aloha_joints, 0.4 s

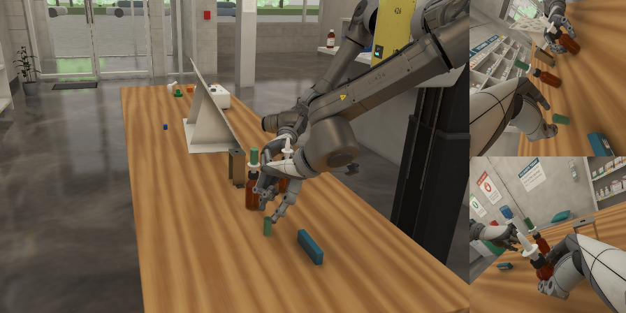R joints 26 8 -47 86 -142 30 -122, 494 243 54, -17 86 -48, 98 19 0, 31, tips 14 25 134, 25 71 135, 7 74 135, -11 72 131. L joints 64 86 -96 102 139 -15 -89, 581 451 60, 34 8 -94, -38 92 -6, 20, tips 14 -26 135, 16 -76 136, 7 -47 80, -11 -43 71. Torso joints 760. Base. Camera 752 1196 500, -11 -92 -38, -99 12 1
[1.111, 1.500, -1.667, 1.783, 2.418, -0.253, -1.547, 0.19, 0.014, -0.026, 0.135, 0.016, -0.076, 0.136, 0.007, -0.047, 0.080, -0.011, -0.043, 0.071, 0.454, 0.143, -0.812, 1.506, -2.482, 0.517, -2.134, 0.30, 0.014, 0.025, 0.134, 0.025, 0.071, 0.135, 0.007, 0.074, 0.135, -0.011, 0.072, 0.131, 0.760, 0.000, 0.000, 0.000]

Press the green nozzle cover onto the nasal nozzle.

[1.037, 1.466, -1.617, 1.748, 2.422, -0.241, -1.581, 0.19, 0.014, -0.026, 0.135, 0.016, -0.075, 0.136, 0.007, -0.047, 0.080, -0.011, -0.043, 0.071, 0.454, 0.144, -0.816, 1.499, -2.478, 0.511, -2.137, 0.15, 0.016, 0.057, 0.124, 0.024, 0.055, 0.130, 0.006, 0.063, 0.131, -0.010, 0.068, 0.130, 0.760, 0.000, 0.000, 0.000]
